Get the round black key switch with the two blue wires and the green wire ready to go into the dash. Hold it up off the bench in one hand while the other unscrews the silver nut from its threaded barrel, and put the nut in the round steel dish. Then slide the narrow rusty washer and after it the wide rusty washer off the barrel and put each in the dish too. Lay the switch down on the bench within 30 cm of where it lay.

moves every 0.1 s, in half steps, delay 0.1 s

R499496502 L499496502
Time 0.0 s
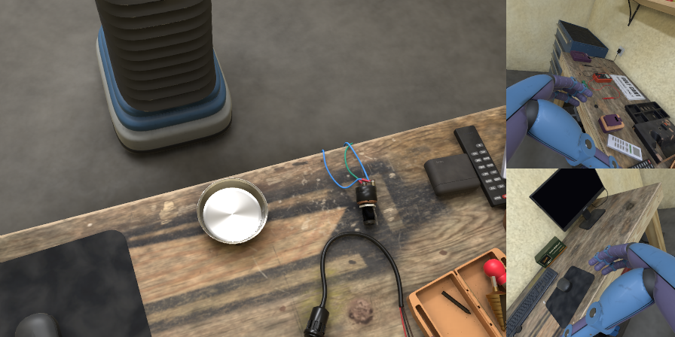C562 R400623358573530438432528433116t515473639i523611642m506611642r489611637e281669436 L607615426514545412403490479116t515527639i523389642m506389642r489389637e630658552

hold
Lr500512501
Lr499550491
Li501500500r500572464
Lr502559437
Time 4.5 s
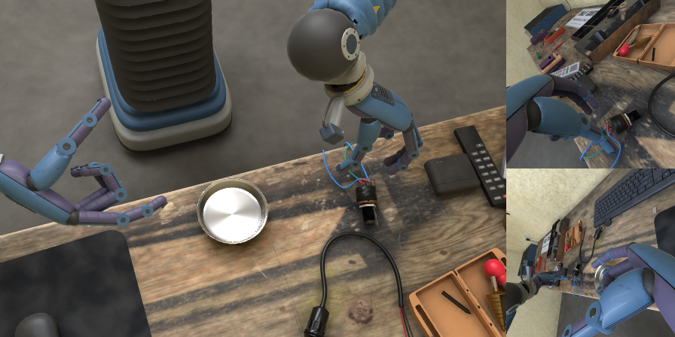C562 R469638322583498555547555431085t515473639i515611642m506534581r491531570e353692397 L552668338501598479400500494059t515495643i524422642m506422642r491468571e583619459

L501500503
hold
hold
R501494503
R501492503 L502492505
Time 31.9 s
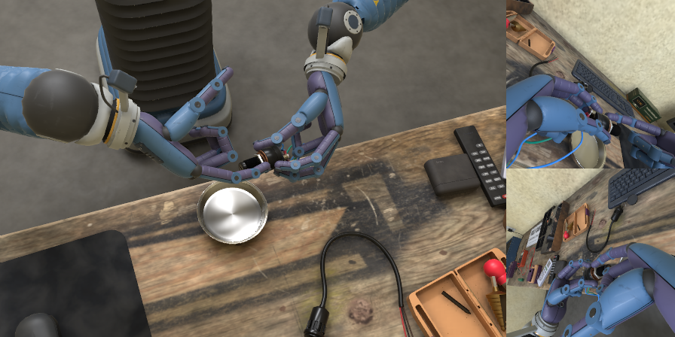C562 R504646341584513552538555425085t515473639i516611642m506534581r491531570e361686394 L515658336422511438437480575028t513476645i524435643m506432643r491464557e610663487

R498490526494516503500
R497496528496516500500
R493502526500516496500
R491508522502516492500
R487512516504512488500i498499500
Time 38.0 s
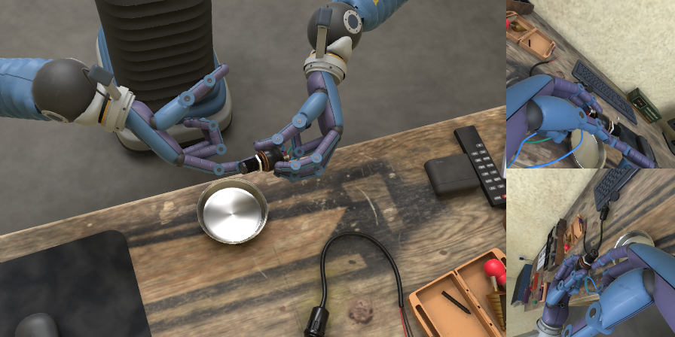C562 R501652347594496534530554421084t515473639i514609642m506534581r491531570e346695400 L515658336422511438437480575028t514476645i524434643m506431643r491464557e610663486

R505480473498476508500
R508472481492482516500i502500500
R510464494490490519500
R510464507488500523500i501498501
R508466520487510520500
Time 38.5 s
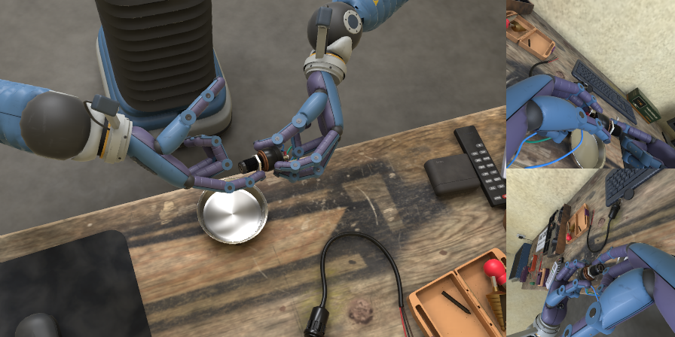C562 R502649340586504551541556428086t515473639i515614641m506534581r491531570e356688395 L515658336422511438437480575028t514476645i524435643m506431643r491464557e610663486

R502472530488518514500i500497502
R498486538492522507500i499496501 L497496501
R496498538496524500500i499497501
R490512531501522489500
R487522525505516482500
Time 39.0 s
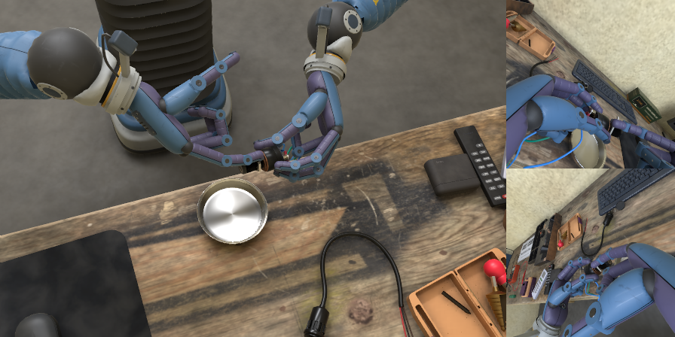C562 R504645346592517536523552418084t515473639i516610643m506534581r491531570e349679394 L515658336422511438437480575028t514476645i524435643m506431643r491464557e610663486

R485530510507508479500
R488528496510500476500i499501499
R491526482511490479500i499503499
R494522472508482484500i499505499
R498506465505478491500i500504499
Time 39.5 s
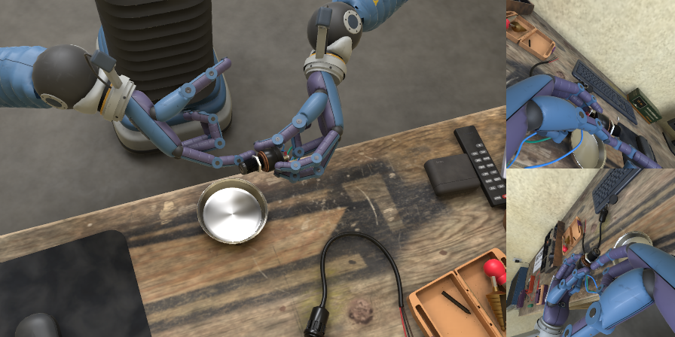C562 R501651347595498532528554420083t515473639i514608643m506534581r491531570e344692399 L515658336422511438437480575028t514476645i524434643m506431643r491464557e610663486

R502494465503476499500
R504480471498478508500
R508472481493482514500i501500500
R509464496490490519500
R510462507488500523500i502498500
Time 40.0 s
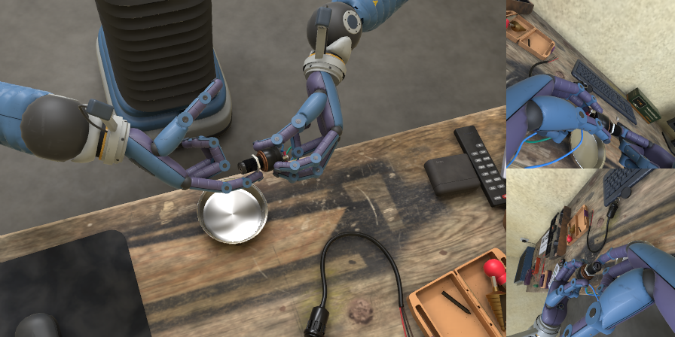C562 R501650340587499550542555428086t515473639i514613641m506534581r491531570e354690396 L515658336422511438437480575028t514476645i524435643m506431643r491464557e610663486

R506466519487510520500i501497501
R502474530488518514500i500496501
R498488538492522507500i500497501
R496498538496524500500
R492512532500522491500
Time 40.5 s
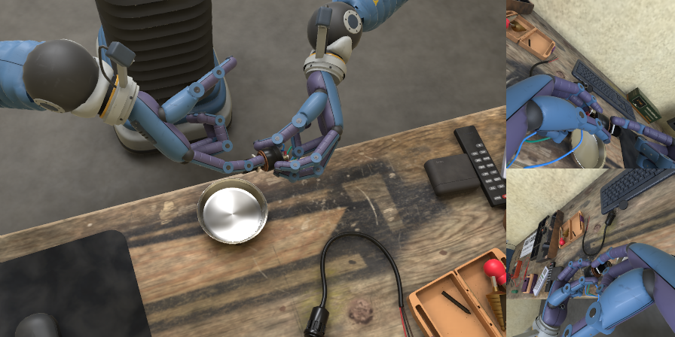C562 R503645344590517540526553419085t515473639i516611642m506534581r491531570e350677393 L515658336422511438437480575028t514476645i524435643m506431643r491464557e610663486

R490522524505518482500i498499500
R485528510508508477500i498501500
R486530497510500476500
R490528481510490481500i499503500
R495520470508482484500 Li497517494m499523490
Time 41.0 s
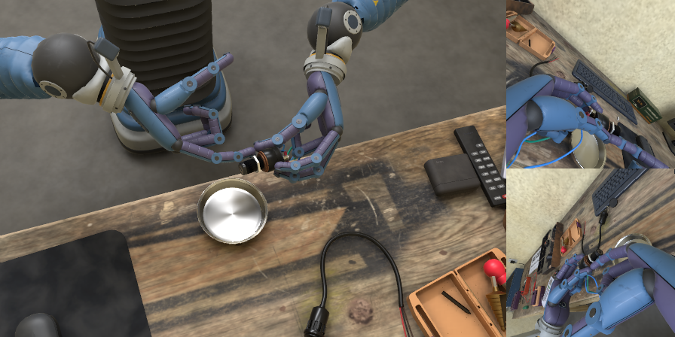C562 R501650348596501529524553419083t515473639i515607643m506534581r491531570e342687398 L515658336422511438437480575028t514476645i524434643m506431643r491464557e610663486

R498506465505478491500i500503499
R500494466503476499500 L501498503
R505480473498478508500i501502499
R508474481493482512500i502500500
R505476491494490511500 L498496504t502467497
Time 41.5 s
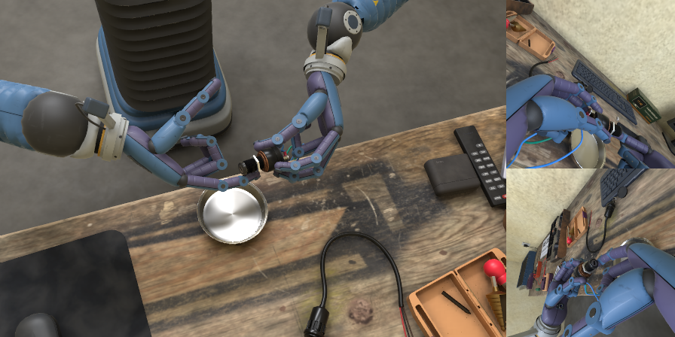C562 R501652340588496547541555427086t515473639i513613642m506534581r491531570e350691397 L515658336422511438437480575028t514476645i524435643m505431643r491464557e610663486

hold
Ri501497501
hold
Ri500496501
hold
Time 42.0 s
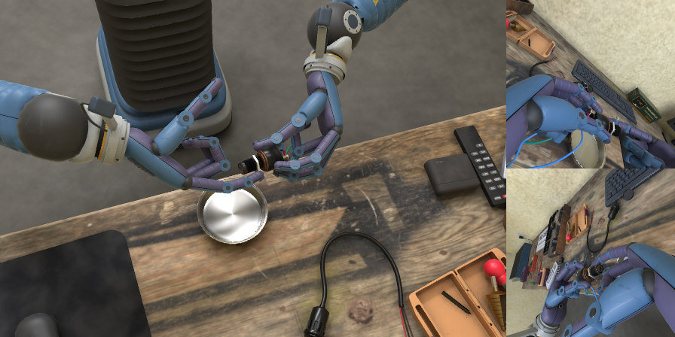C562 R501650339586501551542555428086t515473639i516613642m506534581r491531570e353687395 L515658336422511438437480575028t514476645i524435643m505432643r491464557e610663486

R501494503499498502500i500496501
R504484505495498509500i500496501
R507470508489500517500
R508466520488508519500i499495501e493444487
R504474531490516515500
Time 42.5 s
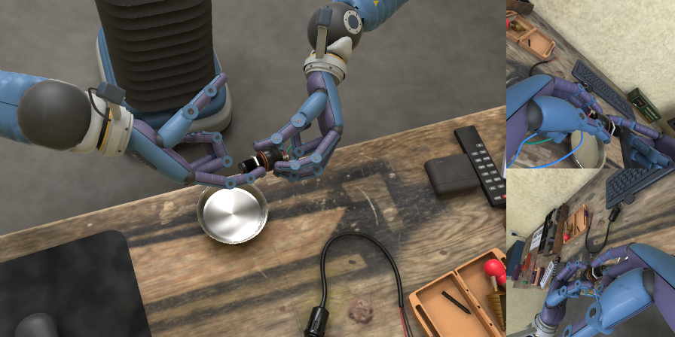C562 R503647340586511551537555425085t515473639i516611642m506534581r491531570e354682393 L515658336422511438437480575028t514476645i524435643m505432643r491464557e610663487

R498486538492522507500
R494498537496524500500 Lt502467496
R490510531500522491500i499500500
R488522523505516482500i499501500
R487530511508508477500i499502499
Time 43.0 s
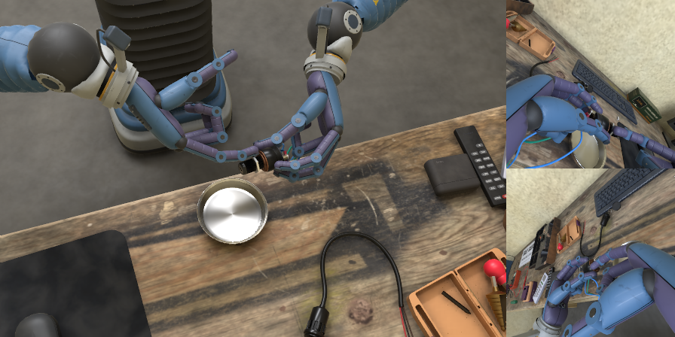C562 R503646347593514534522552417083t515473639i515607643m506534581r491531570e345676395 L515658336422511438437480575028t513476645i524435643m505432643r491464557e610663486

R488530498510500476500i499503499
R490526484510490481500i500504499
R495520470508482484500i500505499
R499506463505478491500i501504499
R502494465503476499500
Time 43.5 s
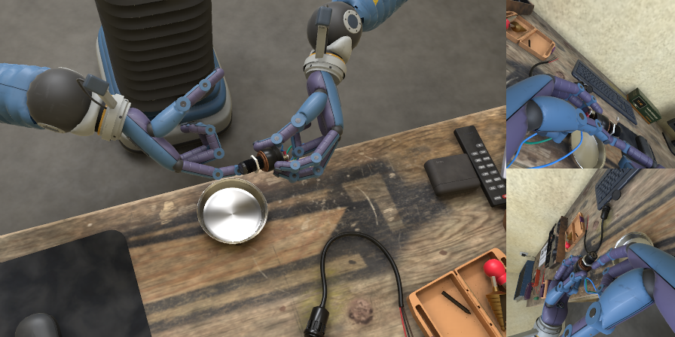C562 R500653344592494539536554424084t515473639i514610642m506534581r491531570e343689399 L515658336422511438437480575028t513476645i524435643m505432643r491464557e610663486

R505478473498478508500
R508470481493482514500
R509466496490490519500i501499501
R510464507486500522500i501498501
R507466522488510519500
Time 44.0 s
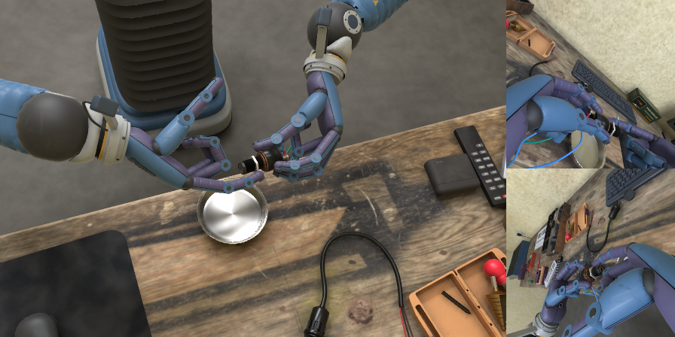C562 R502648339585506552541556428086t515473639i515614641m506534581r491531570e353683394 L515658336422511438437480575028t513476645i524435643m505432643r491464557e610663486

R504474531488516514500i500497501
R498488535492522507500i500497501
R494496537496524500500i500497501
R490512533500522491500
R488522523505516482500i499499500
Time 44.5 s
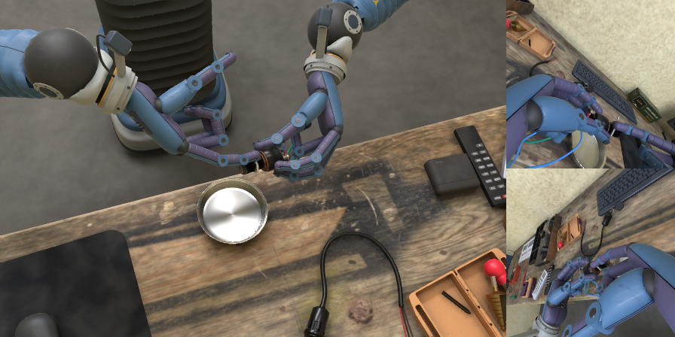C562 R502645347592515536523552418084t515473639i516610643m506534581r491531570e346674394 L515658336422511438437480575028t512476645i524435643m505432643r491464557e610663487

R486530509508508480500i498500500e475548521
R488530496509500478500e488552519
R490526484510490481500i499503499
R494522472510482485500i499506498
R501506464506478492500
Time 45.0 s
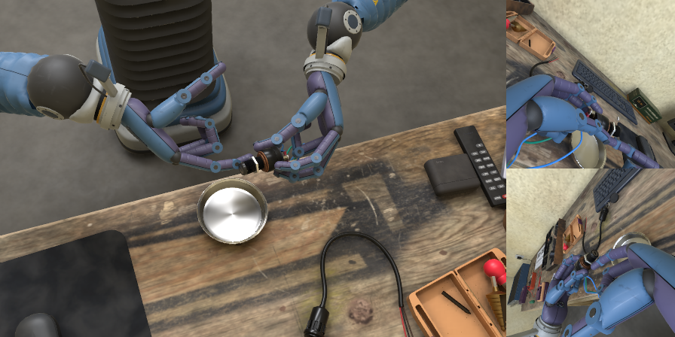C562 R500652346593497535532554422083t515473639i514608643m506534581r491531570e340685398 L515658336422511438437480575028t513476645i524435643m505431643r491464557e610663486

R504494466501478498500i501504499
R507480474496480507500
R508472481493484514500i502501500 Lt504467496m501523489
R507464495490492519500i502499500
R510466507489500521500
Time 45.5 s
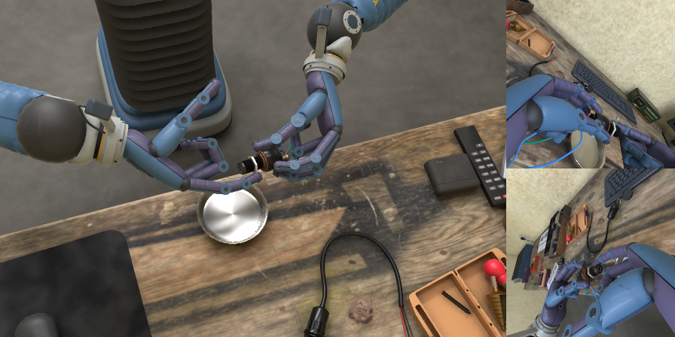C562 R501650339586500550542555428086t515473639i514614641m506534581r491531570e351685395 L515658336422511438437480575028t513476645i524435643m505432643r491464557e610663486

R506466519489508517500i501497501
R503474529489514512500
R498486535492520507500i500497501
R494498537496522500500i499498501
R490512533500520491500i499498501
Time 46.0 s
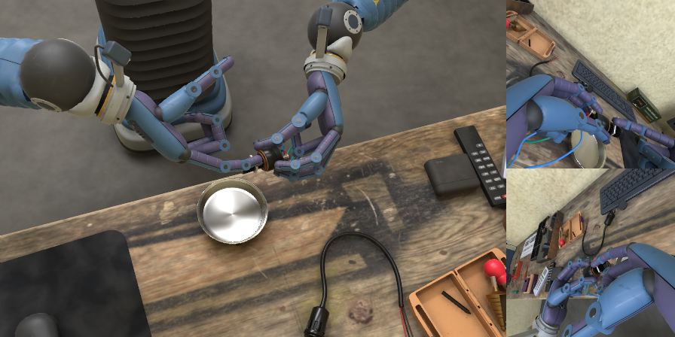C562 R502645345590516540527553419085t515473639i516611642m506534581r491531570e347673393 L515658336422511438437480575028t513477645i524435643m506432643r491464557e610663487

R487520525504516484500i498499500
R485528510508508480500
R488530496511500479500
R493526483509490482500i499503499
R496520473507484486500i499505499
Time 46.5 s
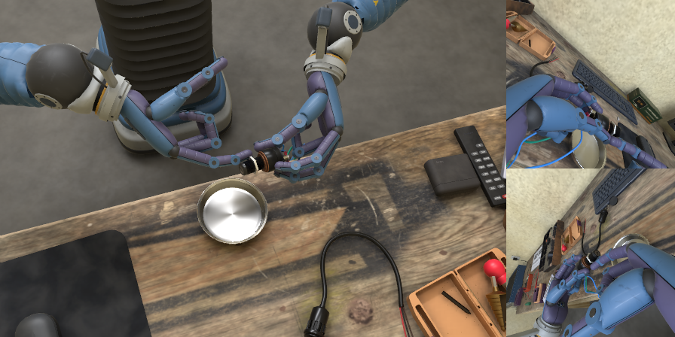C562 R500651347594500533528553420083t515473639i514607643m506534581r491531570e339681398 L515658336422511438437480575028t513476645i524435643m506431643r491464557e610663486

R500506466505480491500i500504499
R504496466503478499500i501504499
R507480474498480508500i502502499
R508474484493484512500i502501500
R505478491495492509500
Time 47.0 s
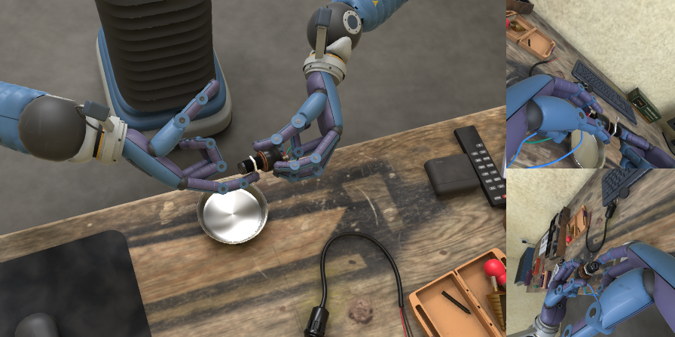C562 R500651340587498549542555428086t515473639i514614641m506534581r491531570e348686396 L515658336422511438437480575028t514476645i524435643m506432643r491464557e610663486

Ri501498501 Lt504466497i497517493
hold
Ri500497501
hold
hold
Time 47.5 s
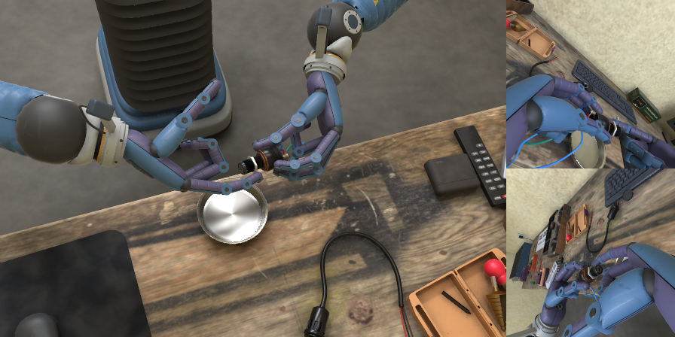C562 R501650339586501551542555428086t515473639i516613642m506534581r491531570e351683395 L515658336422511438437480575027t514477646i524436642m506432643r491464557e610663486

R503482506494500508500i499497501
R506468510490502515500
R505464521489508517500i500496501
R502476530491516513500e478454495
R498486535495520506500
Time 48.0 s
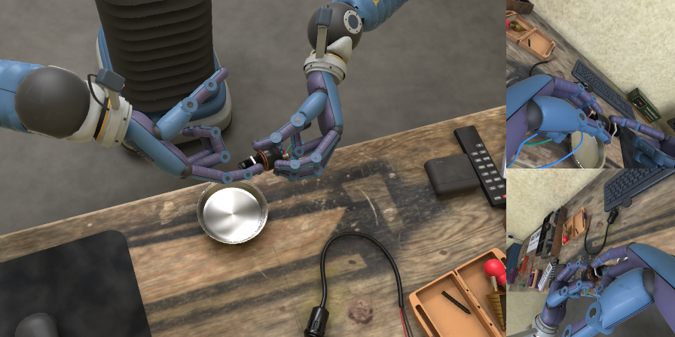C562 R502646340587511549536554424085t515473639i515612642m506534581r491531570e350676393 L515658336422511438437480575027t514477646i524436642m506432643r491464557e610663486

R493496535496520498500i499498500
R490510531500518491500
R488522523505514487500
R487528511507506483500i498502499
R488528498508500481500
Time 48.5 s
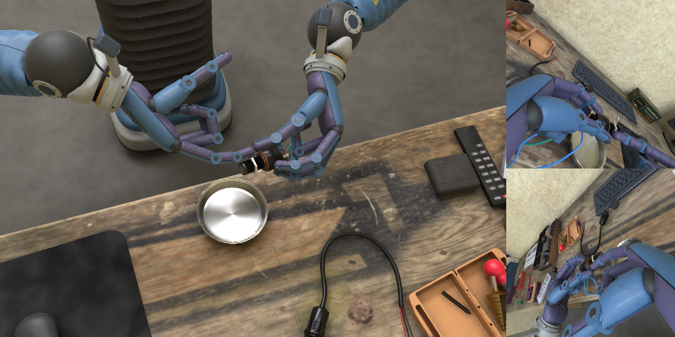C562 R501648348594508533524553418083t515473639i515607643m506534581r491531570e340674396 L515658336422511438437480575027t514477646i524436642m506432643r491464557e610663486

R493526483509492482500i499504499
R496518473507486486500
R501506469504482493500i501504499
R505494469502480501500
R509480475499480506500i502502500
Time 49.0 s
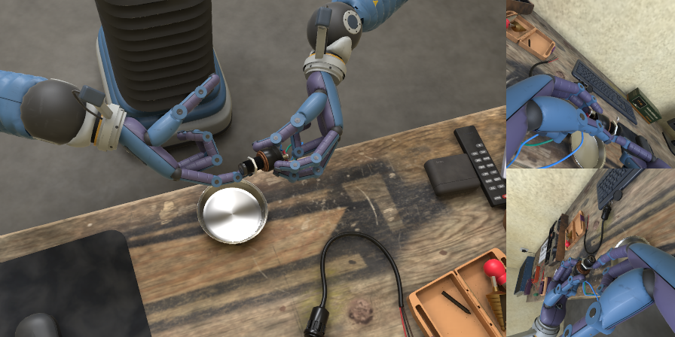C562 R499653342590495543538554425085t515473639i514612642m506534581r491531570e342685398 L515658336422511438437480575027t514477646i525436642m506432643r491464557e610663486

R508472484494486511500
R509466496492494516500
R508466506490500519500i501497501
R504466518489508517500
R501474528490514511500i500496501
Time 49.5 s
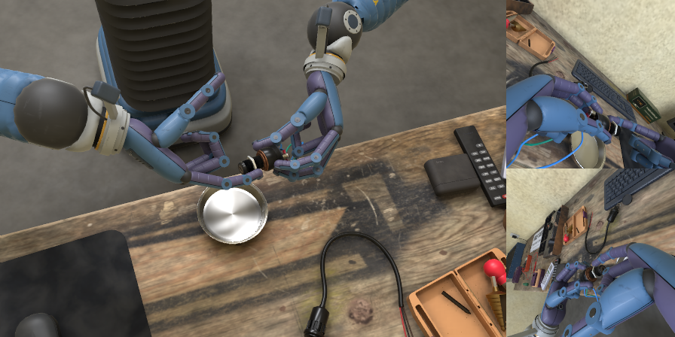C562 R502647340587510549537555425086t515473639i516614642m506534581r491531570e350677393 L515658336422511438437480575027t514477646i524436642m506432643r491464557e610663486

R496486534493518505500
R493498535498518499500i499497501
R490510531502516492500 Li497515494m500521490
R488522523505514487500e467524516
R487528511507508483500e476536517
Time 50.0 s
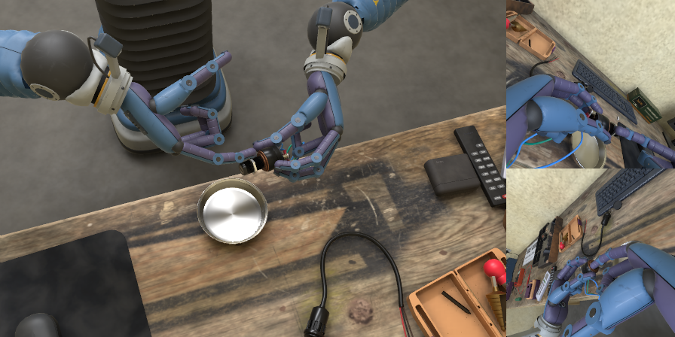C562 R501646347593510535525553419083t515473639i516608643m506534581r491531570e341672395 L515658336422511438437480575027t514477646i524436642m506432643r491464557e610663486

R488528498507500483500i499502499
R493526483508492484500i499503499
R496518473507486488500i499504499
R502506470505482494500i500504499
R505494469502482501500
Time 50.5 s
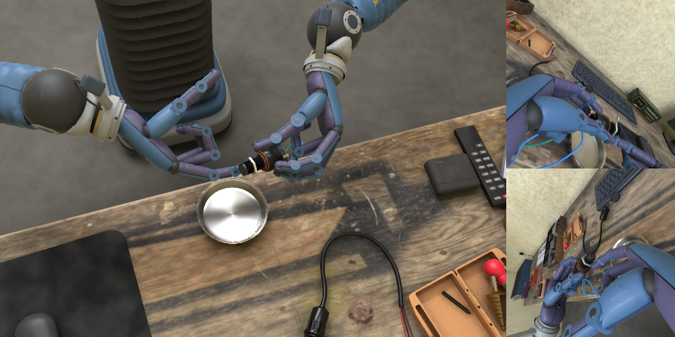C562 R499653344592496540535554424084t515473639i514610643m506534581r491531570e339682398 L515658336422511438437480575027t514476646i525435642m506432643r491464557e610663486

R508482477497482505500i501502499
R508472484494486511500i502501500
R509468496492494516500i502499500
R508464506491500518500
R504468518491508513500i501497501
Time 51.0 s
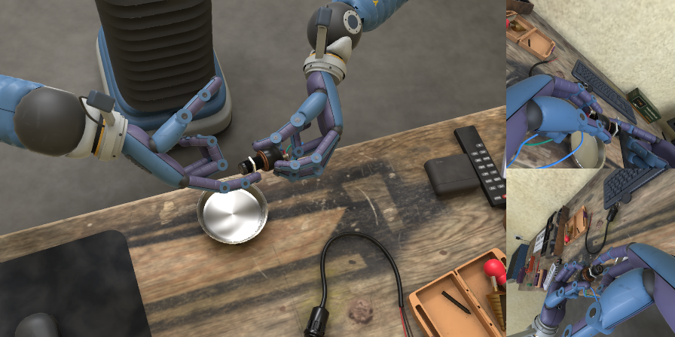C562 R501648339587506550539555426086t515473639i515614641m506534581r491531570e348678394 L515658336422511438437480575027t514476646i524436642m506432643r491464557e610663486

R499474527493514510500i500496501
R496486534495516506500i499496501
R493496535496516500500i499496501
R489510530499516493500i499498501
R488522523505512487500i498499500
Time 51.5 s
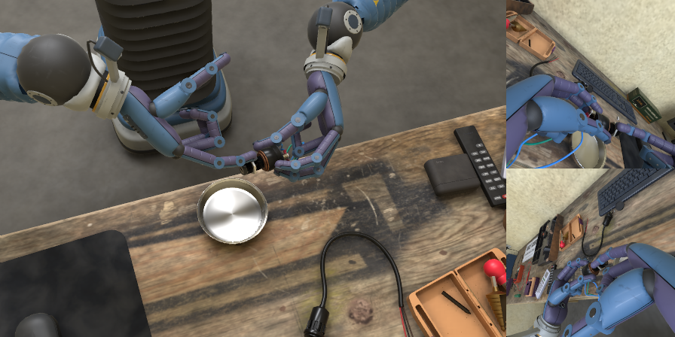C562 R501645345591513539527553419084t515473639i516610642m506534581r491531570e342670394 L515658336422511438437480575027t514476646i524436642m506432643r491464557e610663487

R488528510508506484500i498501500
R490528497508500484500
R494524486507494486500i499503500
R497518476506488489500i500503499
R502506470503484495500i501503499
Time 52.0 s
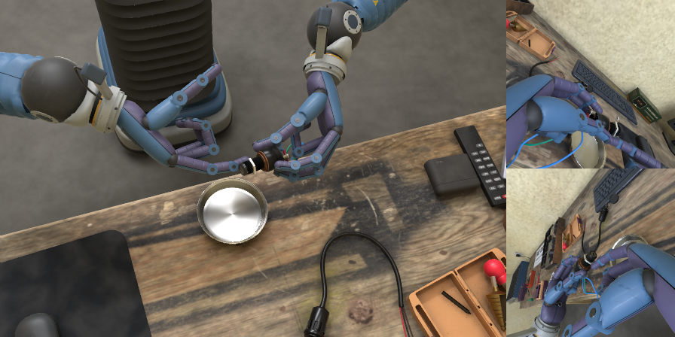C562 R499651346593499536530554421084t515473639i514609643m506534581r491531570e338680398 L515658336422511438437480575027t514476646i524435642m506432643r491464557e610663486

R507494470500482500500
R508482477499484506500
R508474484497488510500
R504478493496494507500i501499500
hold
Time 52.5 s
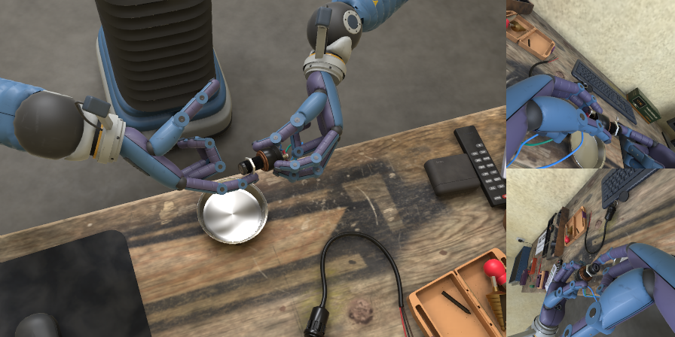C562 R500650339587502549540555427086t515473639i514613641m506534581r491531570e347680395 L515658336422511438437480575027t514476646i524435642m506432643r491464557e610663486

Ri501498501
Ri501497501
R499494502
R503482504497498505500i500496501
R505470507493498512500i500496501
R505466516491504513500 Li497515495
